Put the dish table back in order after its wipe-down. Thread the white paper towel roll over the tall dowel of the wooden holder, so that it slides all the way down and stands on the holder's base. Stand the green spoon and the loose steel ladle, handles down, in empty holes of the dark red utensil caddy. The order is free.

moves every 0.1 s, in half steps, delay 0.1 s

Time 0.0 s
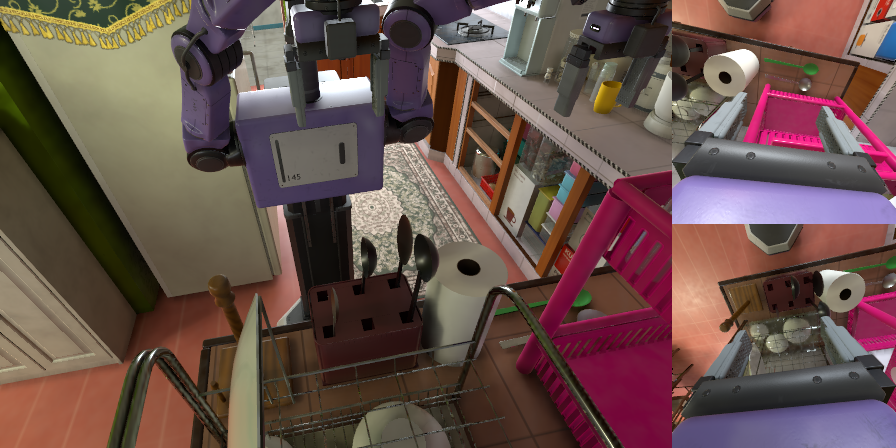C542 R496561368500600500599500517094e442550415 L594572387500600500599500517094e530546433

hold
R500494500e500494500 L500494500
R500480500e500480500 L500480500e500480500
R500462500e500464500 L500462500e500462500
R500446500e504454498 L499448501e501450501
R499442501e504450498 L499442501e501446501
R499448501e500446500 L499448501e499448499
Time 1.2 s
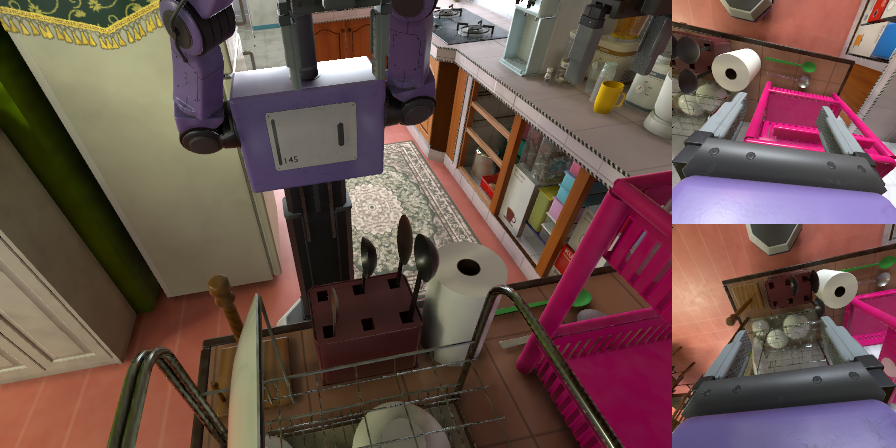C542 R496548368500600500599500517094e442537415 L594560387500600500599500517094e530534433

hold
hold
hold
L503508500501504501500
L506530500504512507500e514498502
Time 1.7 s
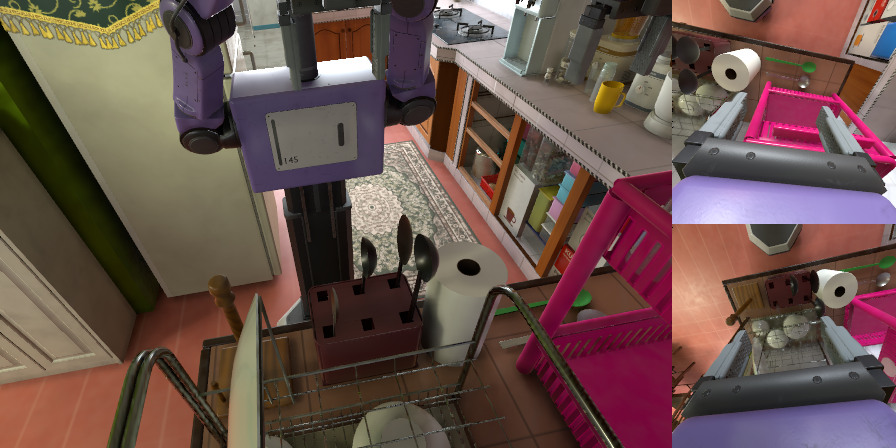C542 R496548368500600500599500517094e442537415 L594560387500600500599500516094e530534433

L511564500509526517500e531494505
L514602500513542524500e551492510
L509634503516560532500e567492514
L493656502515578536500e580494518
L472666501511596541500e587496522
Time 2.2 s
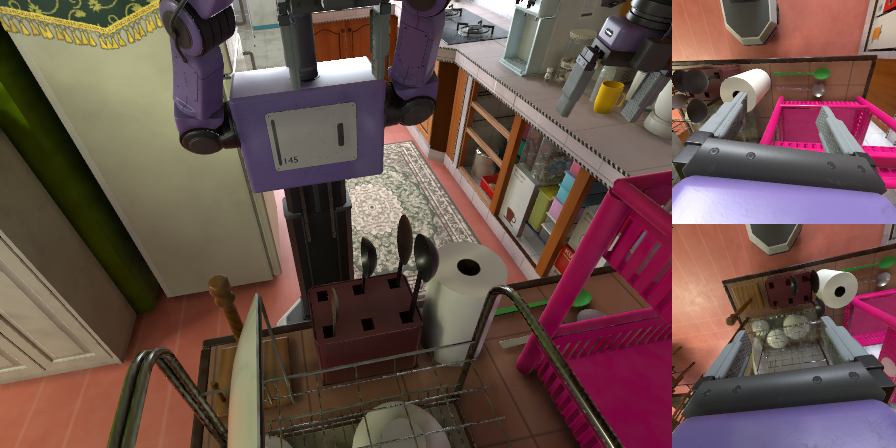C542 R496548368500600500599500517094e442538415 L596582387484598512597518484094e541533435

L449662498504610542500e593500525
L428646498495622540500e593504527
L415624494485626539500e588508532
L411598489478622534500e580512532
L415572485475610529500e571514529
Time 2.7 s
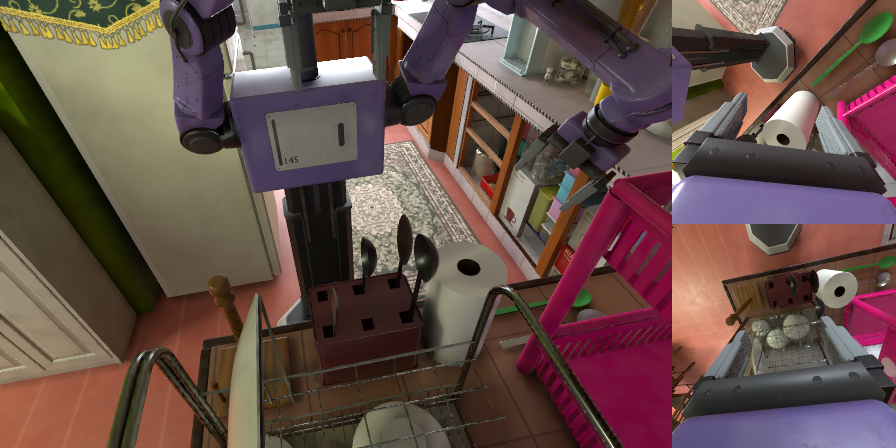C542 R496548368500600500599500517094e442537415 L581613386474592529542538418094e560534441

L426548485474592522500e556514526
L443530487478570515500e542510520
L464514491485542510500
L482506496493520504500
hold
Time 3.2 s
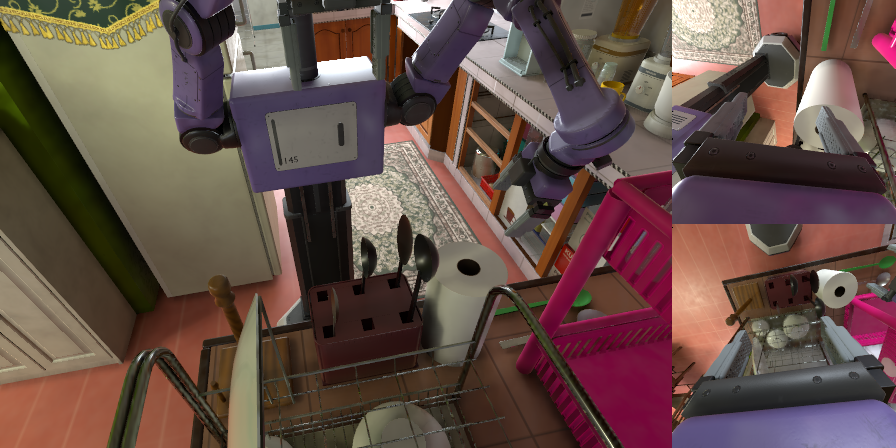C542 R496548368500600500599500517094e442537415 L570620384478593528494527404094e568536444

hold
hold
R484510499506500494460 L497502497497502500472
R469524498512502487460 L491506495494506497500
R450538497521502478469 L487508490490512496500
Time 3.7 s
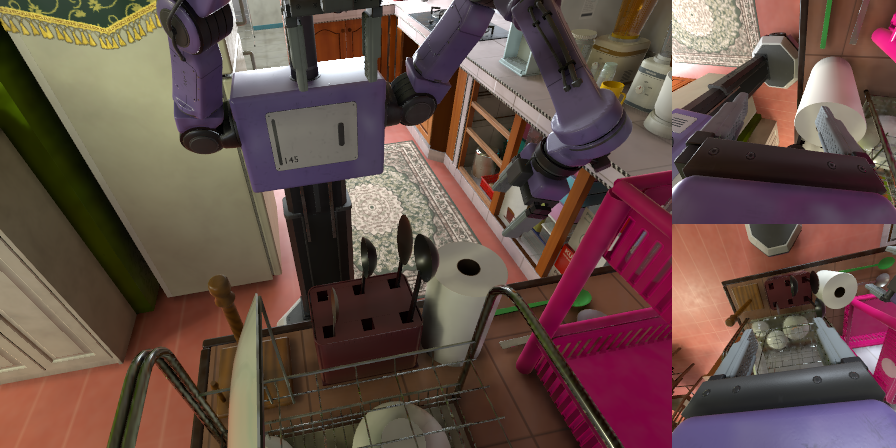C542 R495549368501600502599498517061e441537415 L570620383478594527493526404077e568536444

R435550496526502472500 L480510486489514495500
R426554493530502468500 L477512484487516493500
R425558495533502465500 L476514482486518492500
R426558493533504465500 L478514482486518492500
R428558495533506465500 L478516482484520493500
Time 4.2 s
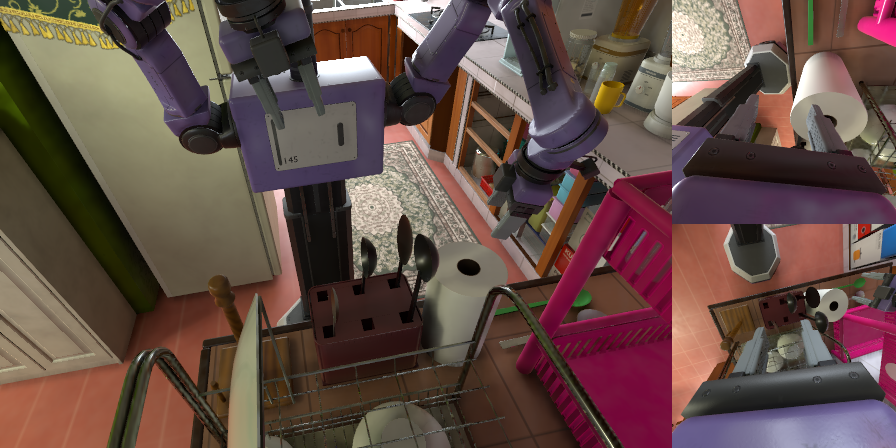C542 R482560367523595522596474512046e417533414 L566623380485597521483519403066e567535445

R429558496532508467500 L478514482484520493500
R429560496532508467500 L476514482483520492500
R431560495532508467500 L476514482483518492500
R431560495533510468500 L476514482484518493500
R432560493533510468500e408560484 L477514481486518492500
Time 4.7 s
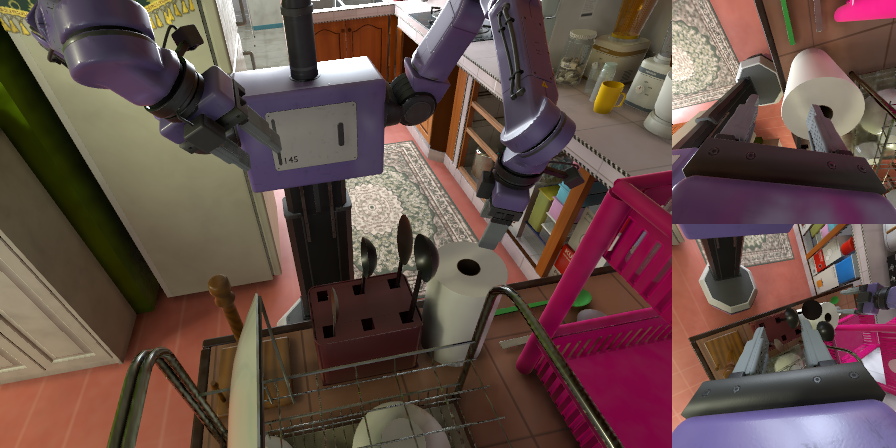C542 R466573366547578541586450498046e393539410 L561626377493599511470509405066e565534445

R435560493532512470500e411566487 L478514482487518493500
R438560493530514468500e416568492 L481512485487516493500
R439562492532516470500e422568498 L484510488489514495500
R440562493532518470500 L487508490490510496500
R443562493530518471500 L490506493494506497500
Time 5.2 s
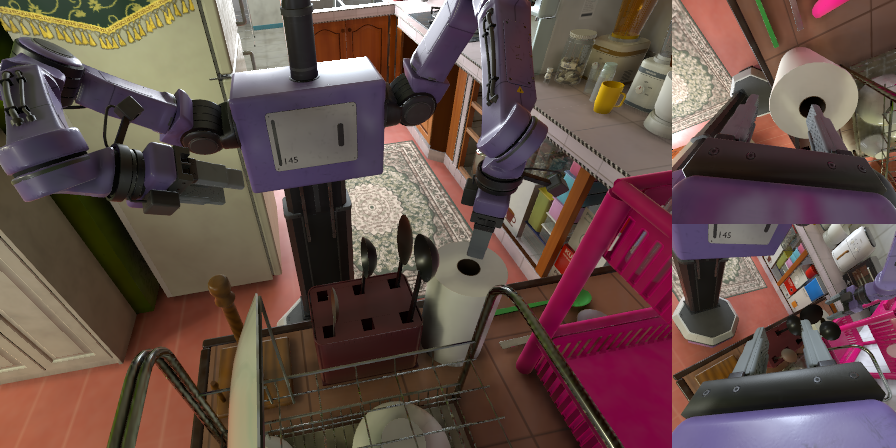C542 R453586364567554551571434476046e374552408 L557629373499600502459502409066e563534445

R446562493530520471500 L494504497496504499500
R449562493529522472500
R450564491530524474500 L500500500
R452564493529524475500
R456566491531526477500
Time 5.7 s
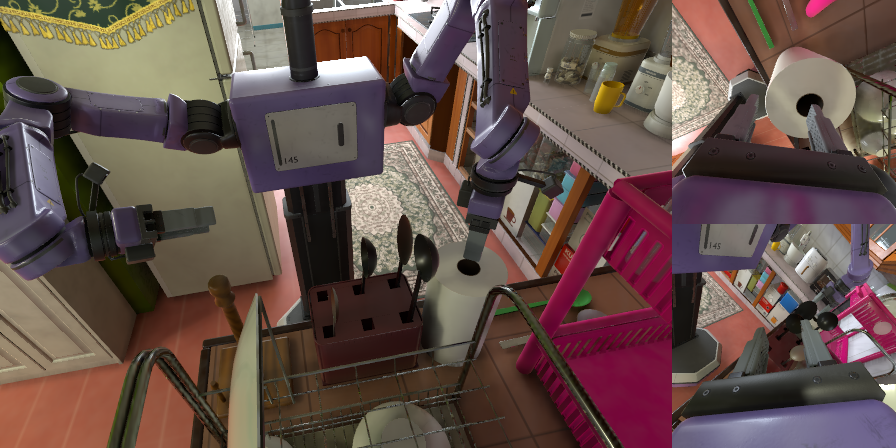C542 R441600362584526548550430450046e360568410 L556629372500600500456500410066e563533445

R459566491531526477500
R463566490531528479500
R466566490529530481500
R469566492528532482500
R472566492529532484500
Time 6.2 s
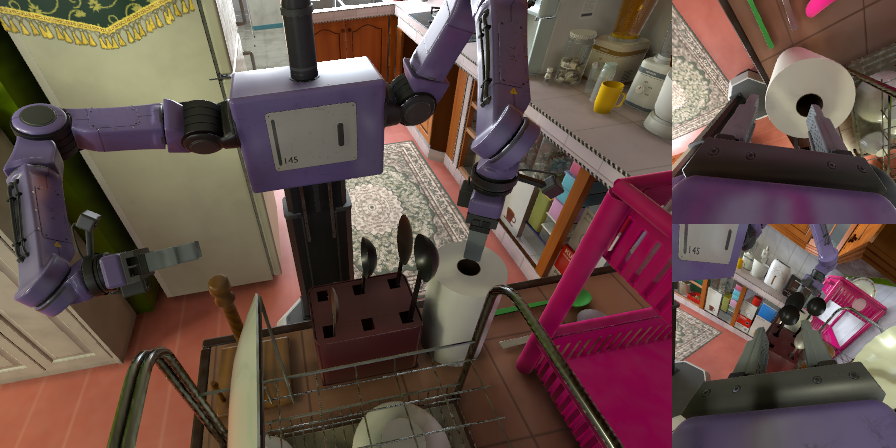C542 R433614360595502532526437427046e352583415 L556629372500600500456500410066e563533445

R476566494528534485500e469610562
R480568492528534488500e474636577
R486568492529536489500e484634584
R484568490530536492500
R487566490528538494500
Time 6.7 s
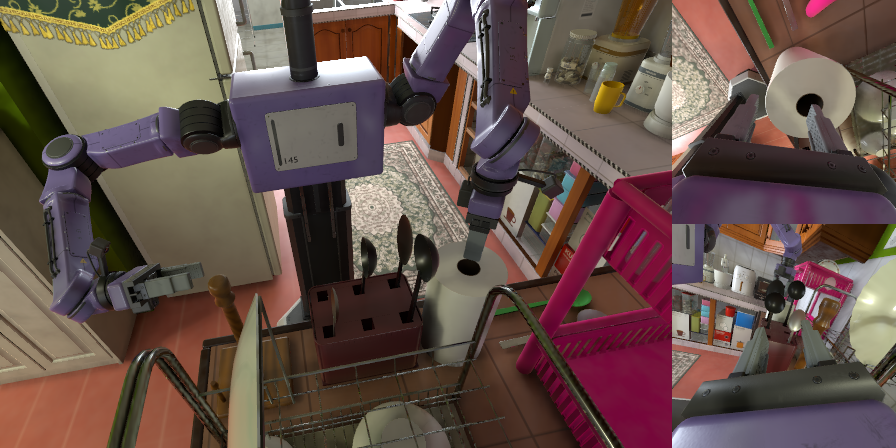C542 R428630358599487503497456410046e346610431 L556629372500600500456500410066e563533445

R490566493527538495500
R496566493528538496500
R497566494528538499500
R501566496527538501500
R501566496528538502500
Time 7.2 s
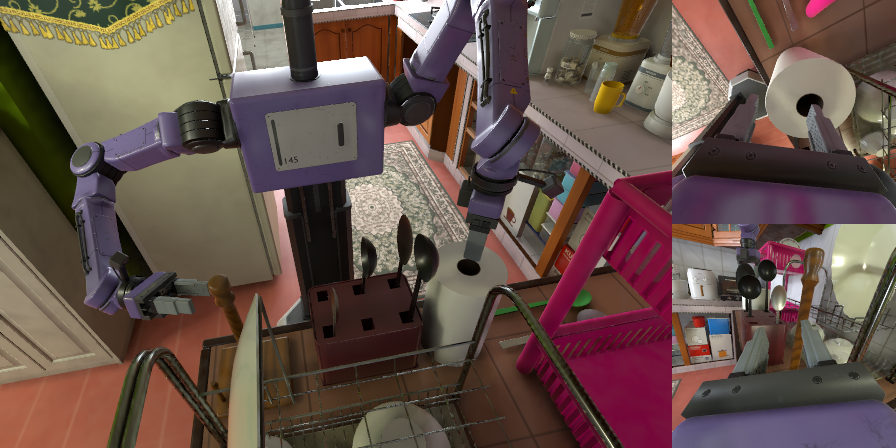C542 R426643357596487476473473408046e346618442 L556629372500600500456500410066e563533445

R504566498527538504500
R507564498528538505500
R511564500527538506500
R513564501528538508500e515522545
R517562500527536509500e517526541
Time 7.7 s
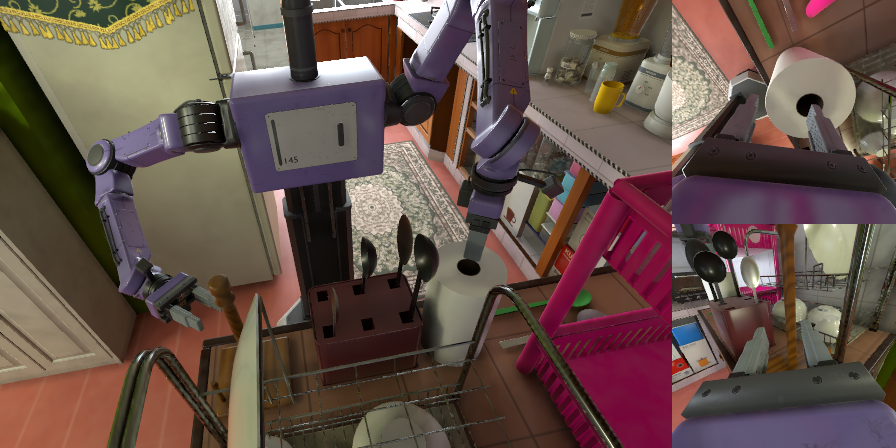C542 R428658356584499446446492416046e349624455 L556629372500600500456500410066e563533445

R518558495527534509500
R531546482520528508500
R542532468514520505500
R544518459
R539508462504504501500
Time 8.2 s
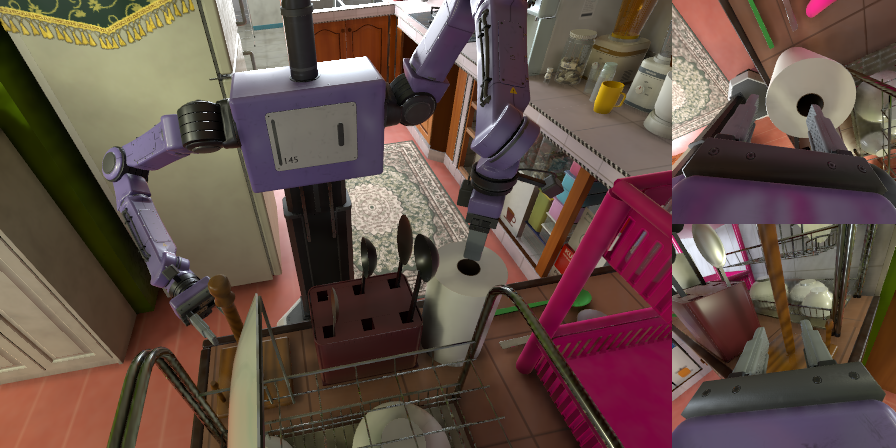C542 R434667353572511432431499427046e352630457 L556629372500600500456500410066e563534445

R525502474
hold
hold
hold
hold
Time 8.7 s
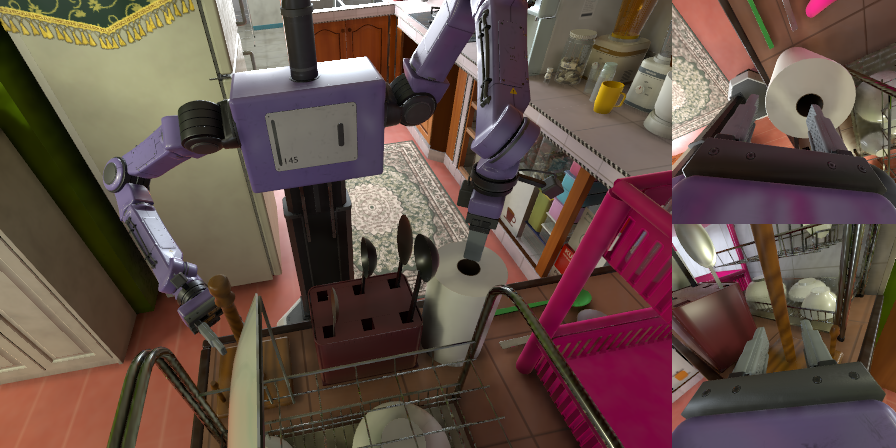C542 R438667349572512431431500428046e353634452 L556629372500600500456500410066e563534445

hold
R510498490 L499516499
R521496481 L499532499
R528496474 L500544500
R529498472 L501544499
R528502474 L500544500
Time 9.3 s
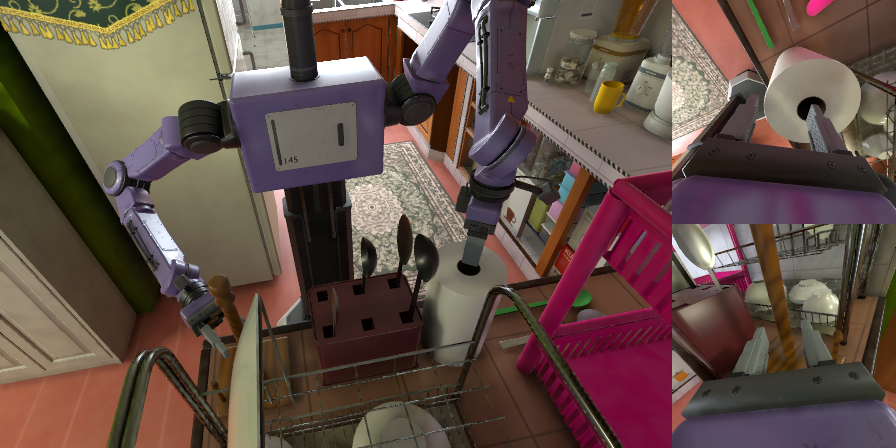C542 R441667346572512431431500428046e354636449 L555634372500600500456500410066e563534443

R526502475 L500542500
R525502477 L499542501
R522502480 L500538500
R517502485 L500526500
hold
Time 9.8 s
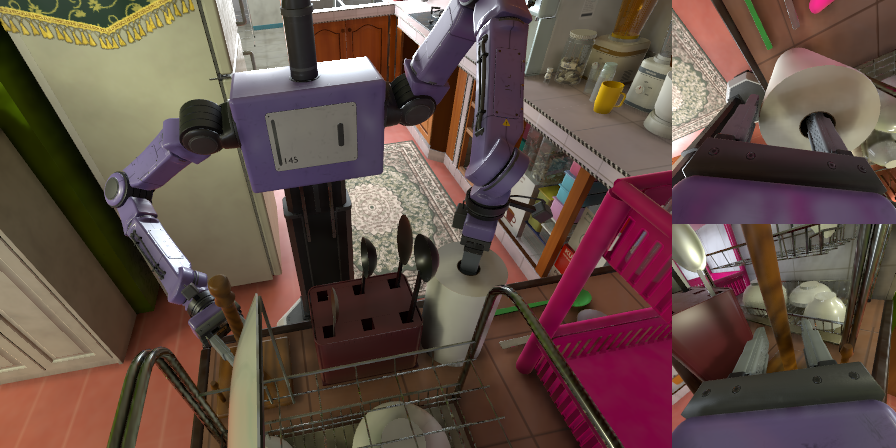C542 R446667341572512431431500428046e356640442 L555643372500600500456500410066e564536438

hold
hold
R499500501500500500496 L499500501500500500496
L500500500
L500500500500500500496
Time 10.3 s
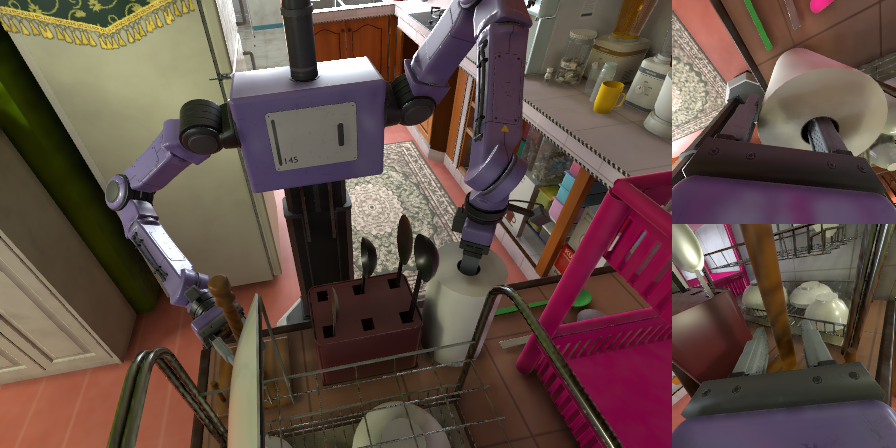C542 R448667340572512431431500428046e357640441 L555644372500600500456500410064e564537437

R500500500500500500496 L500500500500500500496
L500500500500500500496
R500500500500500500496 L500500500500500500496
L500500500500500500496
R500500500500500500496 L500500500500500500496
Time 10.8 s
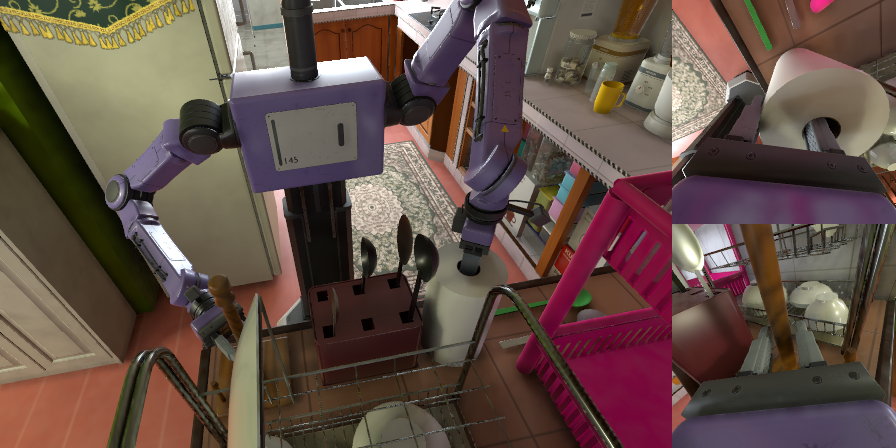C542 R448667340572512431431500428034e357640441 L555644372500600500456500410054e564537437

R500500500
R500500500500500500496 L500500500500500500496
hold
R500500500500500500496
L501500499500500500496
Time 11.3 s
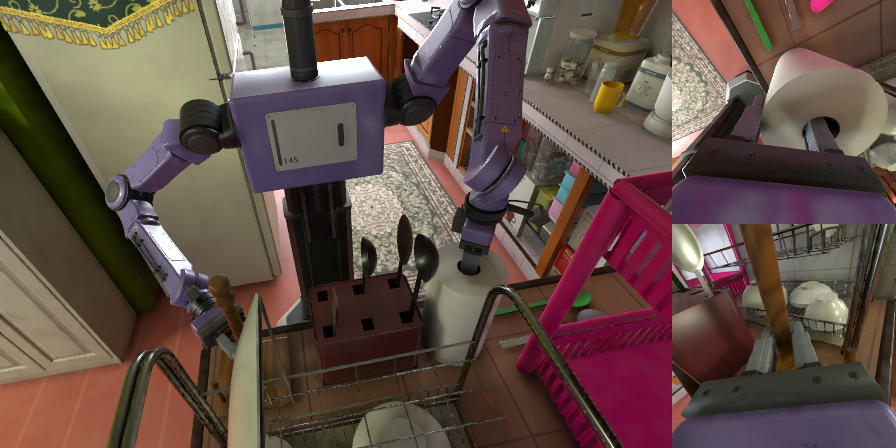C542 R448667340572512431431500428022e357640441 L555644372500600500456500410052e563537437

R500500500500500500496
hold
L500500500500500500506
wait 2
L500500500500500500506
hold
R500498500
R500490500
R499482501499500501500 L500496500500500500506
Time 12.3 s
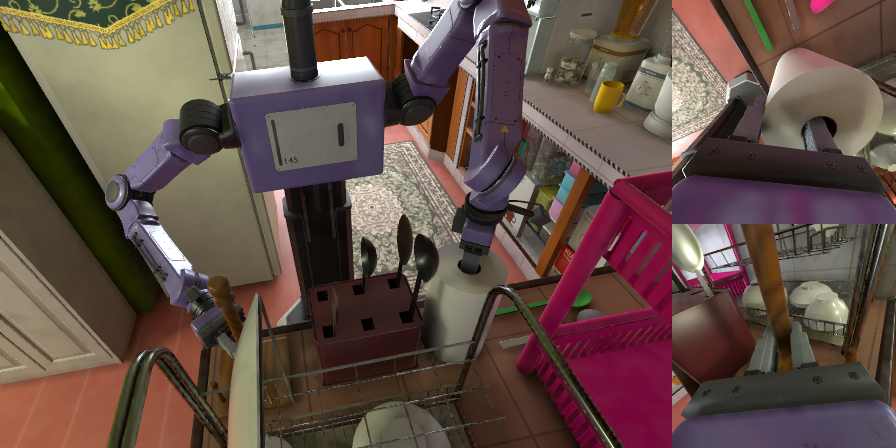C542 R448667340572512431431500428022e357640441 L556644372500600500456500410049e563537437

R503474506494500503500 L500480500
R507474510490500507500 L501462501
R510476515486500509500 L501452501
R512478517485500510500 L500452503
R512480517486500509500 L500466503499500501506
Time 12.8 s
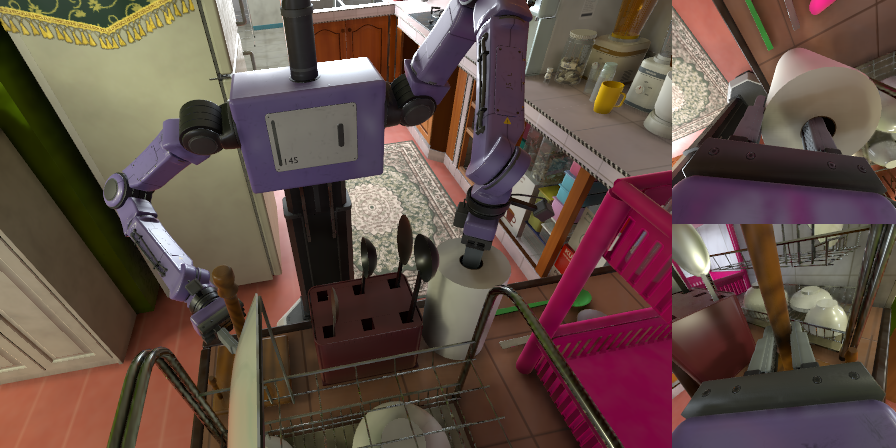C542 R448664341571512431431495428022e356639442 L556640372500600501456501410049e563536440

R509484514487500507500 L500482500
R506490508
hold
R501496501499500501500
hold
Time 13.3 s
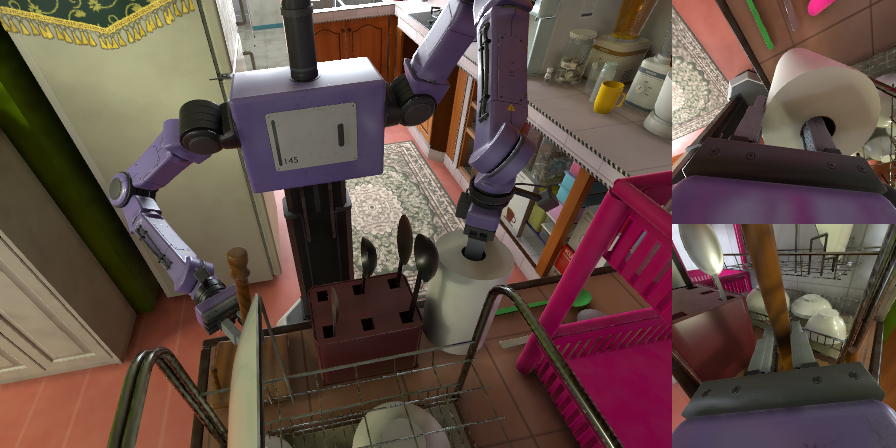C542 R450661344571510430431485429022e357641445 L556636372500600500456500410048e564535442

hold
L499498501500500500506
hold
hold
R502496507496500502500 L496486518
R504494510494500503500 L494472536501502501500
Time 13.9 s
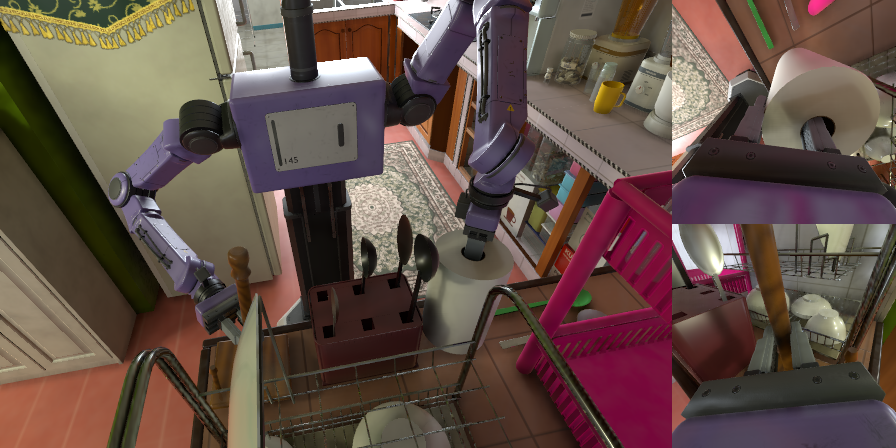C542 R450661344571510430431485429022e357641445 L556636372500600501456500410048e564535442

R504492510494500503500 L489462553504504504500e525492555
R503494508 L487458560506504503500e592530560
R502496504499500501500 L487456560506504503500e644570560
L487450565506502503500e670608559
L486438572506502506500e654624553
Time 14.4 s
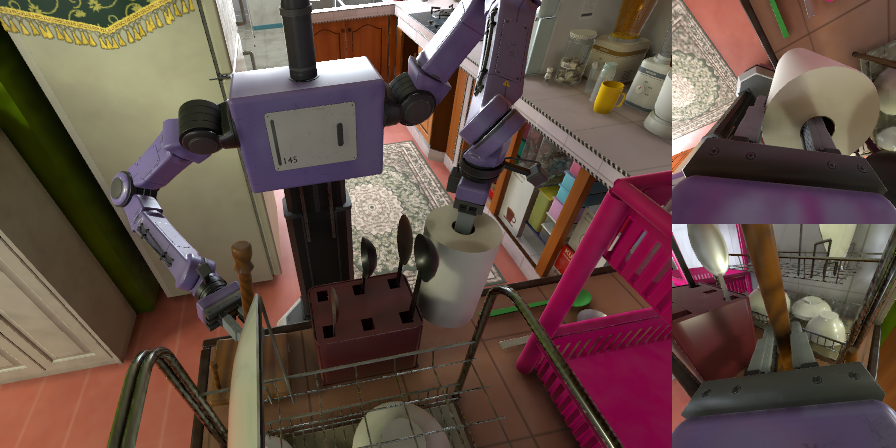C542 R450660345570509430432482429022e357641446 L552628383499600504454503411047e575538453

L482426580507498504500e618616544
L474418583507492504500e577592535
L465410577510484504500e543560522
L459406572511478503500e520530514
L456402563514472502500e504506504
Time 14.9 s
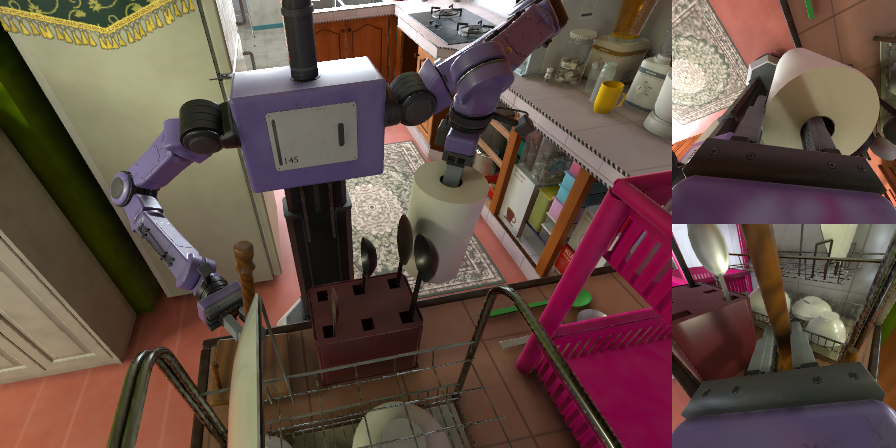C542 R451660345570509430432482429022e357641446 L546609401495599511460508409047e599559463

R500500500 L455398559514468502500e496492502
L449396554513468504500e489482495
L445396547510474504506e481474488
L433400530506488506500e474468470
L422406509503502506500e466466448
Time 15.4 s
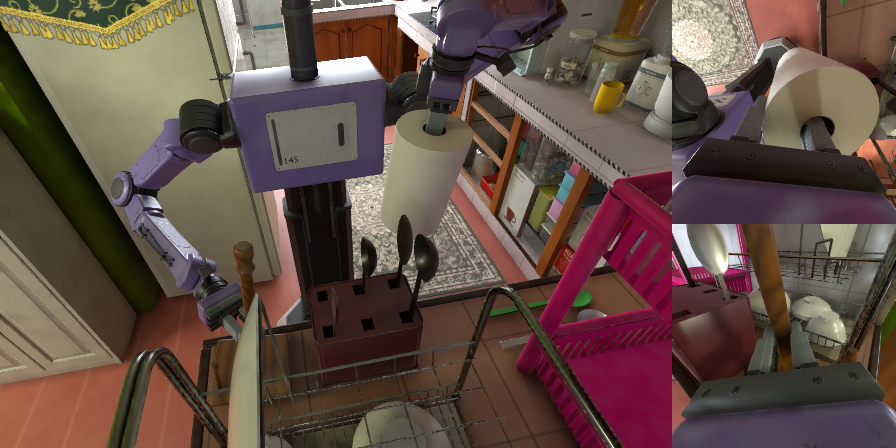C542 R451660345570509430432482429022e357641446 L537590411491598518478515404047e597557462

L415416488497518509500e461468425
L410426472493530510500e455472413
L409432463492538512500e447468416
L410436458489542512500
L410436456489542512500
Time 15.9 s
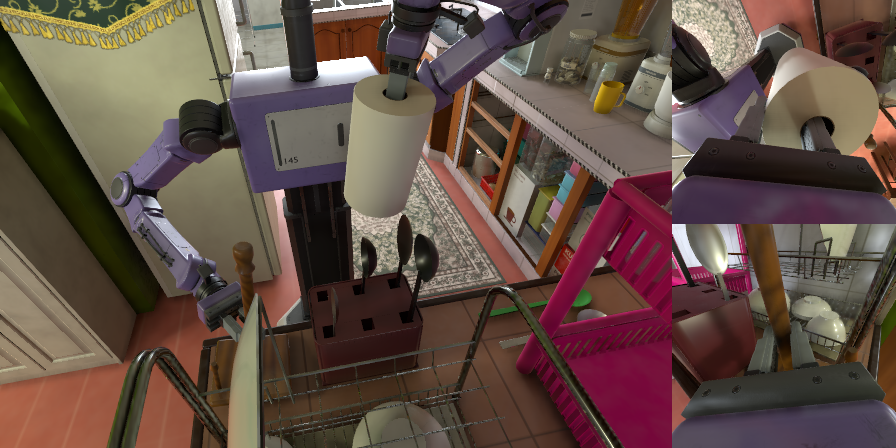C542 R451660345570510430432482429022e357641446 L519573407489598517461511408047e589550448

L411438454488540510500
L410440450488538510500
L410444447486536509500
L411450443486530506500
L412454438483524503500
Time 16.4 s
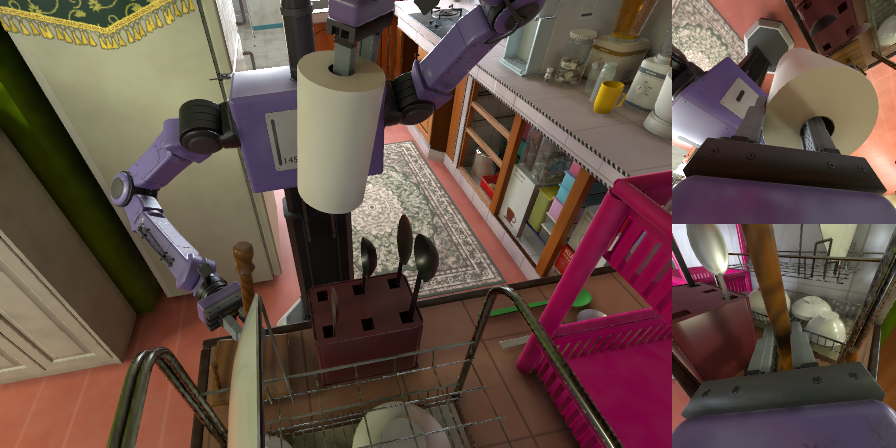C542 R451660345570509430432482429022e357641446 L500560396486598512436500423047e572542435

L412460436482518502500
L414466434479512502500
L415474433477504501500
L419480431479498499500
L425486434477494498500
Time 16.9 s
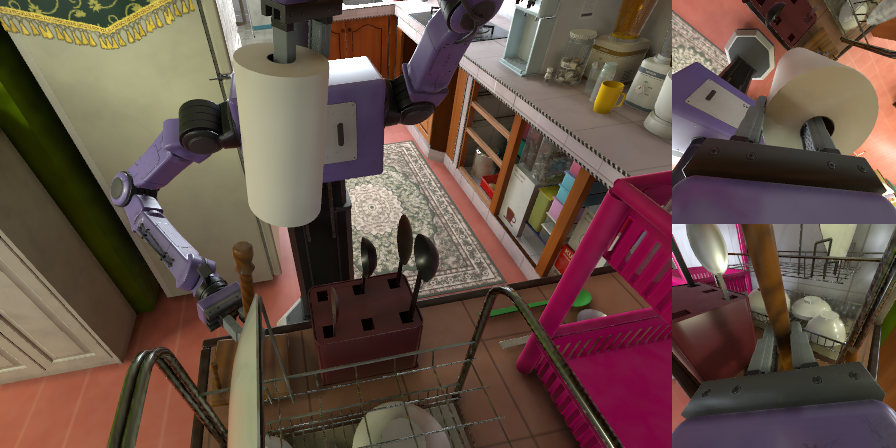C542 R451660345570509430432482429022e357641446 L481553382486599500429490430047e551538427

L432490438480492498500
L444494449482492499500
L457496461487494499500
L475498477490496499500
L490498488
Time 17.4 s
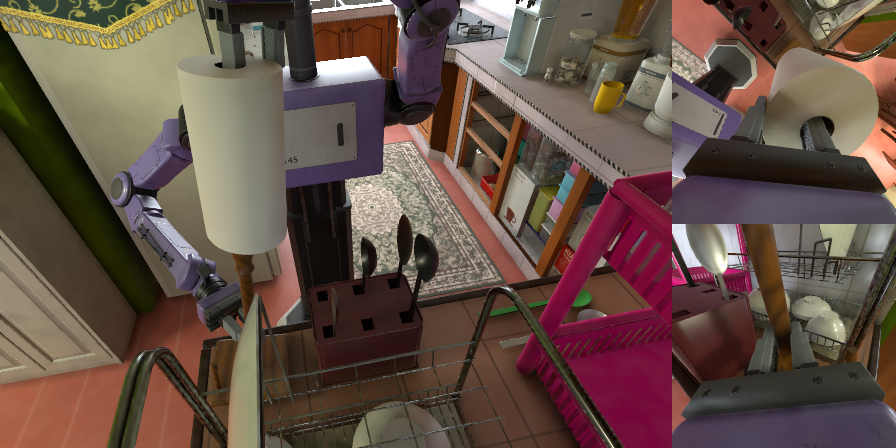C542 R450660345570509430432482429022e357641446 L468551371489599487432483429047e533539424

hold
hold
hold
hold
L496508499
L491518497501500501500
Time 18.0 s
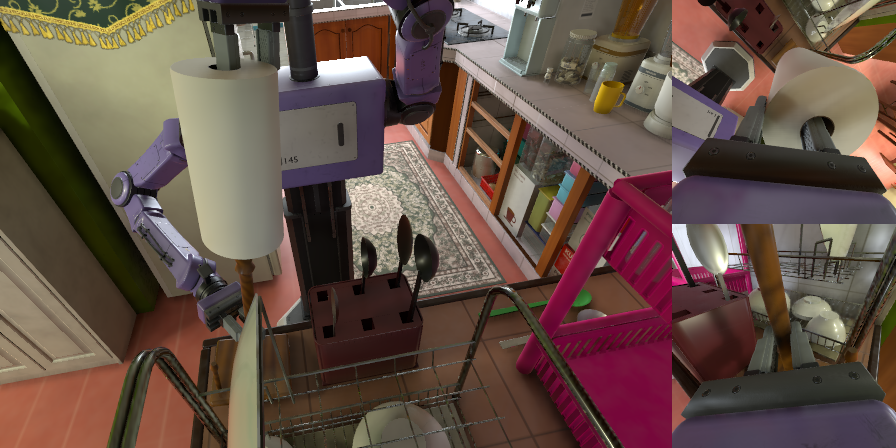C542 R451660345570510430432482429022e357641446 L468551370489598485432482429047e530540423

L493528496e508510483
L494532494
L496532496
L497534497
L497536497
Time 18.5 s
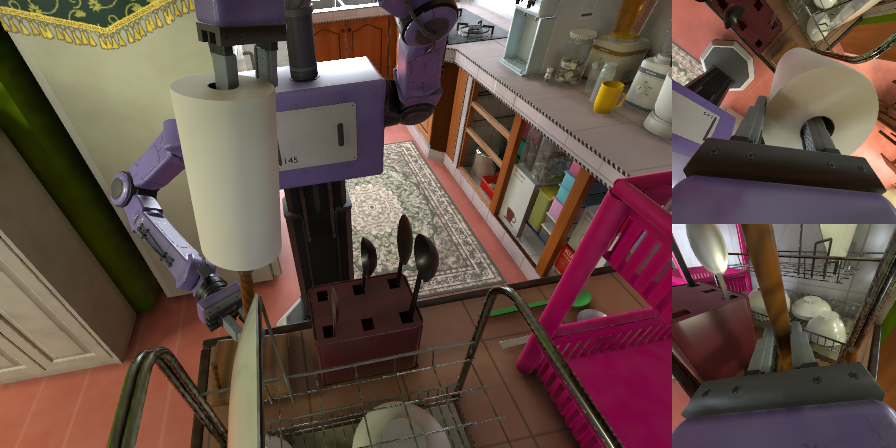C542 R451660345570510430432482429022e357641446 L466557369489598486432482428047e532541421

L497540497
L496544496
L497546494500500500500
L496552493
L494558492
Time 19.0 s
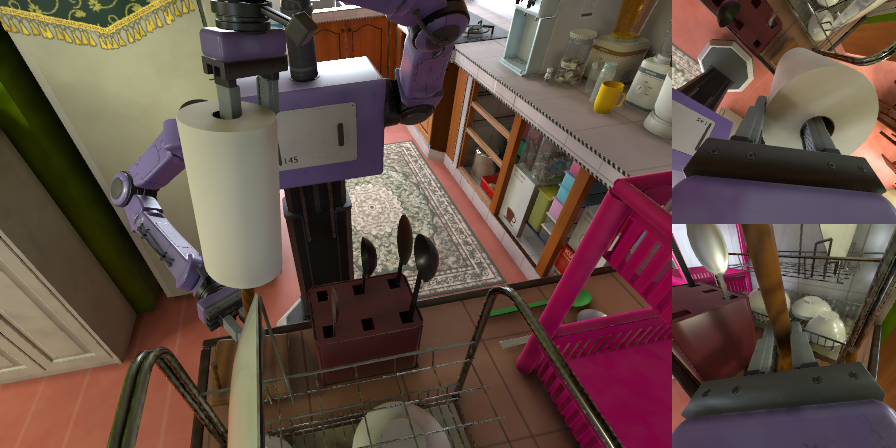C542 R451660345570510430432482429022e357641446 L465567367489598486432482429047e537543418

L493566493e516520477
L494568492e518524476
L493572490e515524476
L493570490e512522478
L493570490e509522479
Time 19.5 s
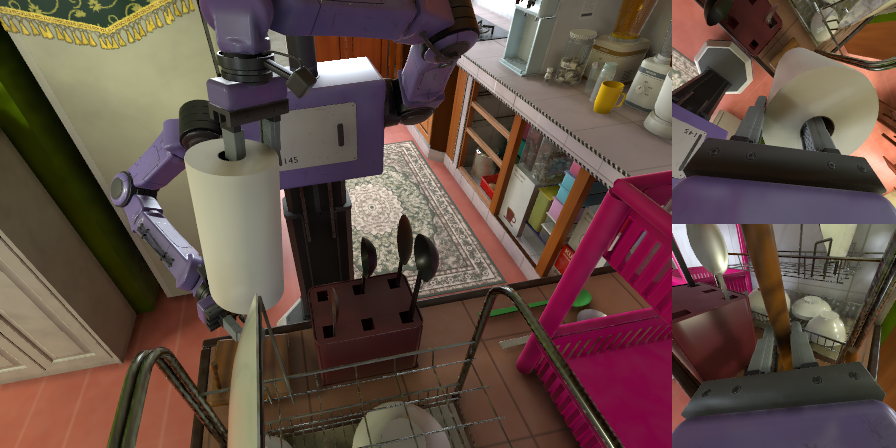C542 R451660345570510430432482429022e357641446 L464581365489598486432483428047e540547414

L493570493e509524479
L494572492e508524477
L494570492
L494564492
L494554494
